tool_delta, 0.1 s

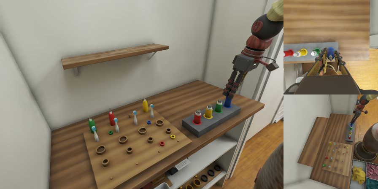R 392 317 564, -10 98 18, 87 0 49, 24. Base. Camera 432, -3 47 88, 100 7 0

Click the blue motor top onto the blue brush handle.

R500500504501500500477 B500500500
